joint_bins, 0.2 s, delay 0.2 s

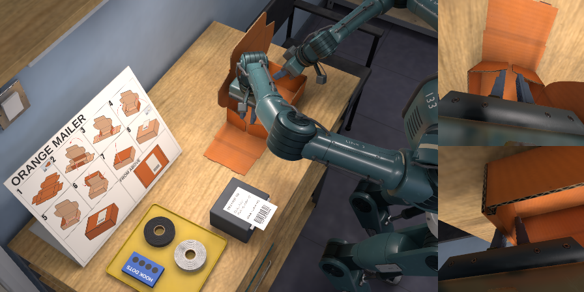R joints 86 35 -100 104 50 -69 79, 552 -121 46, 57 1 -82, 0 100 1, 17. L joints 103 20 -115 76 107 -74 -39, 541 104 72, 2 1 -100, 100 -1 2, 23. Torso joints 359. Base. Camera 160 909 1143, 30 -51 -81, -86 -51 0

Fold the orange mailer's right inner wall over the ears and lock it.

124 128 126 131 114 130 136 31 128 128 128 128 128 128 128 54 128 128 128 128
